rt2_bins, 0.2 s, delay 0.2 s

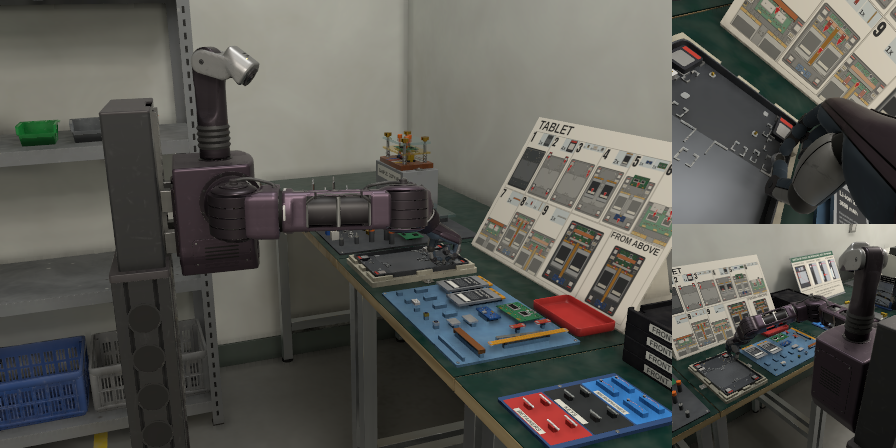R 576 62 21, 2 6 -100, 100 1 3, 2, tips 15 28 90, 16 48 91, 6 38 54, -8 35 48, -18 35 43. Base. Camera -13 -1329 565, 22 93 -28, 97 -23 -2

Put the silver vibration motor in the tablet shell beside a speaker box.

0 127 128 126 126 136 130 255 128 128 128 128 128 128 128 128 128 128 128 128 128 128 128 128 128 128
